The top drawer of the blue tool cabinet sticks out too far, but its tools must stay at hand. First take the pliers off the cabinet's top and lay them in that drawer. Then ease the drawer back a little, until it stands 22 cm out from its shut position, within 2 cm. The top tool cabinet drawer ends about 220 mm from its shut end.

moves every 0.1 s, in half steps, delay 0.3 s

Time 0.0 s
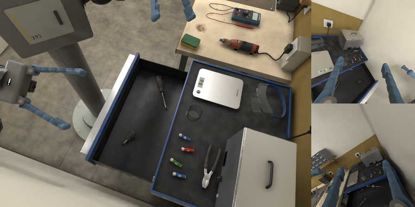C565 R455611302596517479473539412124e351672304 L517606367525547415418464455124e532639466

hold
L503510498502502499500
L509524492502504499500
L518550483505508497500
L525576473507512496500
L531598464510516493500
L535608459512520492500
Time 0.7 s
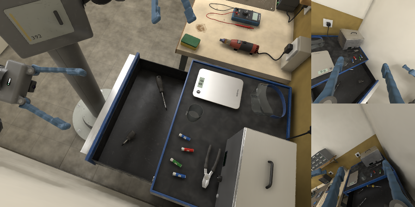C565 R455611303596517479473539412124e351672304 L518608367524547415417464456124e532641466

L536612454513522491500
L537612451513522491500
L537612444513522491500
L536610439513524491500
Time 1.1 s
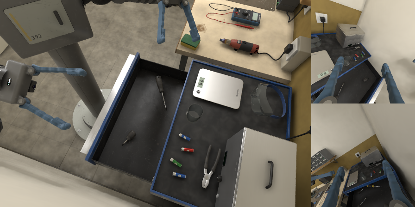C565 R455611303596517479473539412124e351672304 L524624361517552416412470463124e528654466

L535606433515526490500
L533602427517526489500
L530594419517528489500
L528588413518530488500e540446452
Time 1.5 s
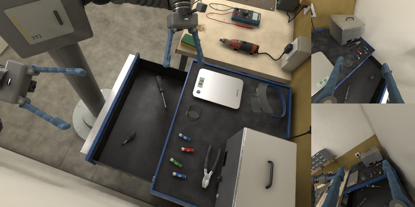C565 R455611303596517478473539412124e351671304 L530644351508558419406477474124e525661466

L526576410518530488500e541452432
L523562412517528489500e532480408
L520550412517528489500e522506389
L516542402517530489500e515514365
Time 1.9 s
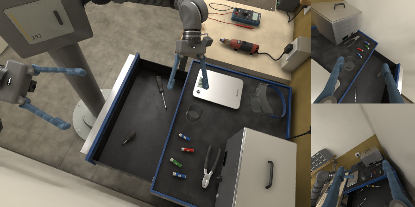C565 R455611303596517478473539412124e352671304 L535660337498566425402486490124e529655462

L512538388518532488500e508508347
L512538381519532485500e501496340
L516540381519532485500e494486340
L523544383515530487500
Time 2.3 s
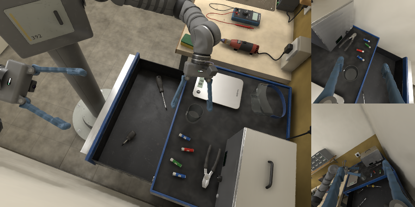C565 R455611303596517478473539412124e352671304 L539670321490574433400492506124e534654443

L531548388515526490500
L539552397510518491500
L542552409507512493500
L540546430504506495500
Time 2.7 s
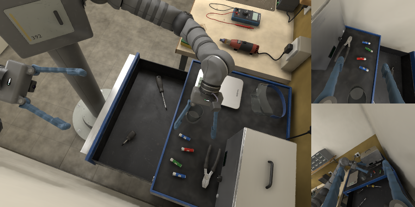C565 R455611302596517478473539412124e352671304 L541678300484581444403498525124e533653416

L534536450
L523520473
hold
L505502497
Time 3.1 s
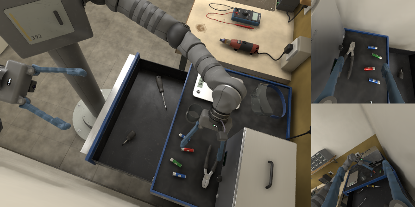C565 R455611302596517478473539412124e352671304 L548686285481585450406499533124e527648394

hold
hold
hold
L507512496
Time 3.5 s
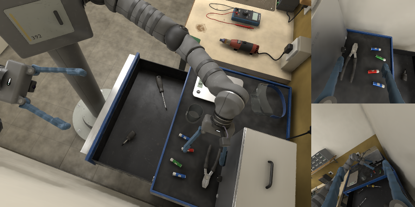C565 R455611302596517479473539412124e351671304 L550688283482585450406500533124e525646389

L511530488
L515552480
L517566474
L510564476
L505552482
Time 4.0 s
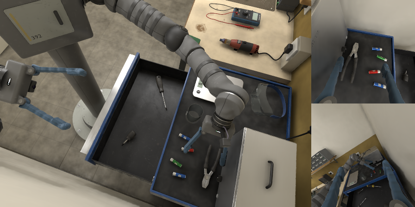C565 R455611303596517479473539412124e351672304 L551690282482585450405500532124e524647388

L499540488
L499530491501500497479
L499520496
L502508499500500500460
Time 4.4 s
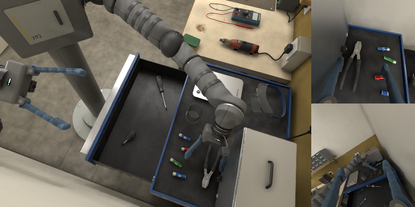C565 R455611302596517478473539412124e351671304 L553701278482585450406499533124e520647381

L499502503501500502464
L501504502
hold
L498504501501500502490
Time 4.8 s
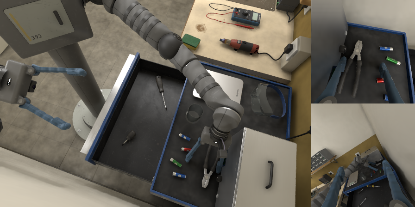C565 R455611303596517479473539412124e352672304 L553703277483585450406501533097e518648380

L497504502501500502490
L497506502501500502487
hold
hold
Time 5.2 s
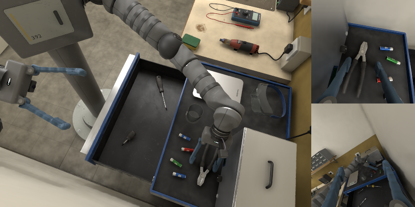C565 R455611303596517479473539412124e351672304 L553703278483585450406501533073e518647380

hold
L497506502501498502490
L497506502501498502490
L496506501501500502487
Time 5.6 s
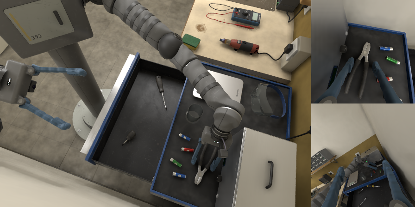C565 R455611303596517479473539412124e351672304 L553703278483585450406501533061e518647380

hold
hold
hold
L498506501501500502490
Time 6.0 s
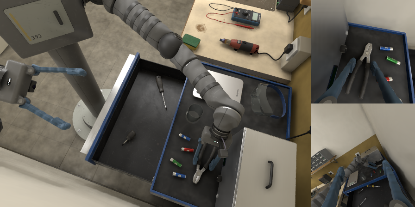C565 R455611303596517479473539412124e351672304 L553703278483585450405501532049e519648380

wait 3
L497506499
hold
hold
L497488502
L493468504
L492430506
L490398509e523478523
L486378514
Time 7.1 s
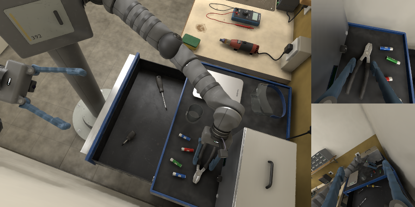C565 R455611303596517479473539412124e351672304 L553703278483585450405500532049e519648380

L476376521
L455390537500498500500
L431414551500496500500
L410450568500494500500
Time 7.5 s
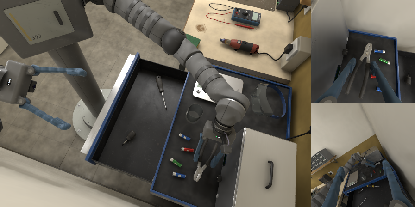C565 R455611302596517479473539412124e351672304 L551689279483585450405500532049e522644384

L397478576499492503500
L392498580499492503500e522544586
L389504579502494503500e515540579
L389506579502494503500e511534570
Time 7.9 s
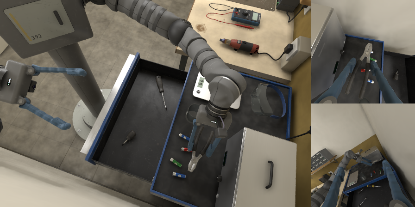C565 R455611303596517479474539412124e351672304 L541673287486585449404501529049e529644396

L391508581501492502500
L392516583501492502500
L396526582501492502500
L404546579501492502500
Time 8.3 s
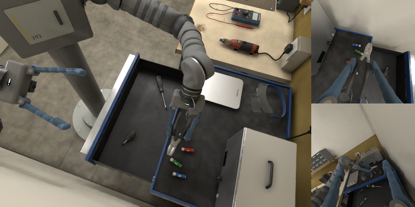C565 R455611302596517479474539412124e351672304 L523672300488585448403501525049e532651410

L419566576501492502500
L436588570501492502500e489544566
L456604561501494502500
L477618549501494502500
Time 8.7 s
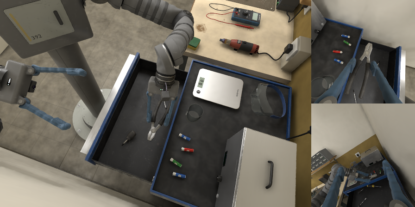C565 R455611302596517479474539412124e351672304 L505676314491585447402501519049e533655421

L494624541
L503624534503496501500
L508618530502496499500
L510596522
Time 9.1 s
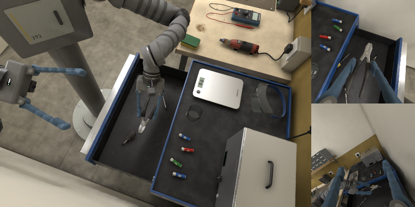C565 R455611303596517479473539412124e351672304 L496693325492585447401500515049e531663433

L507572517500498500500
L504540509500498500500
L502518506
hold
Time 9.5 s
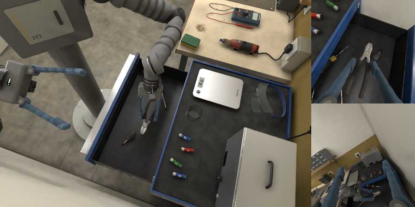C565 R455611303596517479473539412124e351672304 L497714330493585448401500513049e527668443

hold
hold
L500512500
L500528500
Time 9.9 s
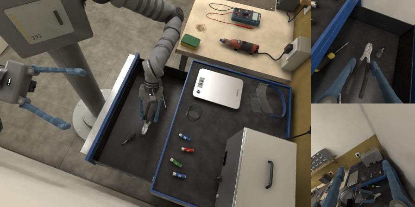C565 R455611303596517479473539412124e351672304 L497719332494585447401500512049e526670445

L500554500
L500572500
L500580500
L500576500
L500562500
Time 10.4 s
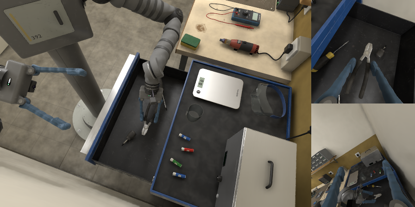C565 R455611303596517479473539412124e351672304 L498723331493585448401500512049e525671446

L498546501
L500530500
L500522500
L500514500
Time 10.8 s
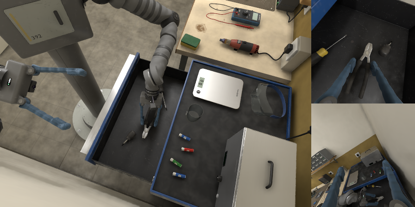C565 R455611303596517479473539412124e351672304 L497736331493585447401500512049e521677447

hold
hold
L500500500500500500500
hold
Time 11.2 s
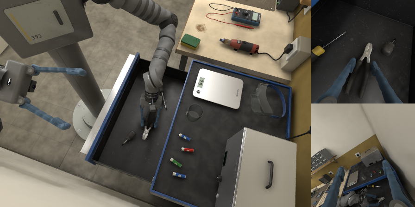C565 R455611303596517479473539412124e351672304 L498740331494585447401500512049e520679447

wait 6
L500500500500500500519
hold
hold
hold
hold
hold
R500500500500500500495
